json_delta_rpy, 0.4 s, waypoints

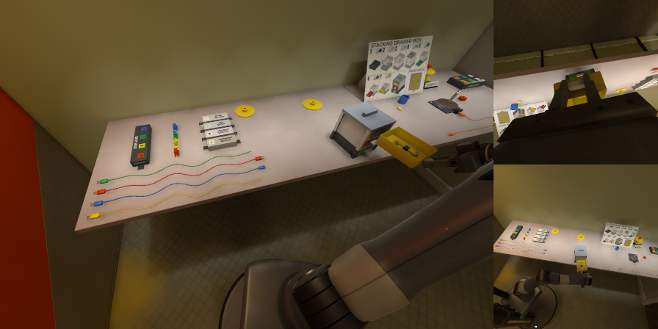R 473 -408 141, 49 34 -81, -56 83 1, 31. Base. Camera 17 159 613, 64 6 -77, 9 -100 0

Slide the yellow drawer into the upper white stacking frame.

{"arm": {"position": {"x": 12.1, "y": -0.9, "z": -8.0}, "rotation": {"roll": 0.0, "pitch": -0.3, "yaw": 3.7}, "grip": 0.01}, "base": {"forward": 0.5, "left": 0.0, "turn_left": 0.0}}
